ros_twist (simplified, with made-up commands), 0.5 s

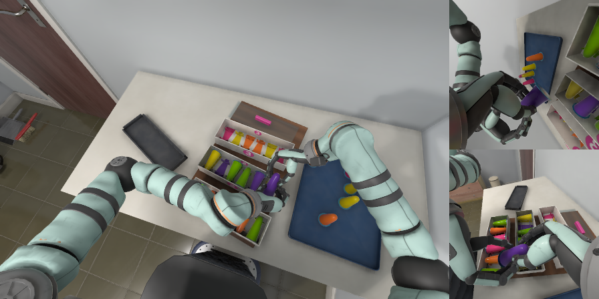R 430 -84 208, -69 19 -70, 55 76 -34, 23, tips 13 21 104, 17 56 106, 3 57 105. L 403 -83 190, 73 1 -68, 6 99 8, 23, tips 13 -21 104, 17 -56 105, 3 -56 105. Base. Camera 237 -29 760, 39 17 -91, 31 -95 -5

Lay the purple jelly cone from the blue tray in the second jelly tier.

right_twist: {linear: {x: 0.050, y: -0.024, z: 0.030}, angular: {x: -0.03, y: -0.05, z: -0.04}}
right_gripper: {position: 0.037}
right_thumb: {thumb_x: 0.000, thumb_y: -0.006, thumb_z: 0.000}
right_index: {index_x: 0.000, index_y: 0.011, index_z: 0.000}
right_middle: {middle_x: 0.000, middle_y: 0.009, middle_z: 0.000}
left_twist: {linear: {x: 0.005, y: 0.014, z: -0.004}, angular: {x: -0.01, y: 0.06, z: -0.01}}
left_gripper: {position: 0.008}
left_thumb: {thumb_x: 0.000, thumb_y: 0.000, thumb_z: 0.000}
left_index: {index_x: 0.000, index_y: 0.000, index_z: 0.000}
left_middle: {middle_x: 0.000, middle_y: 0.000, middle_z: 0.000}
cmd_vel: {linear: {x: 0.000, y: 0.000}, angular: {z: 0.000}}
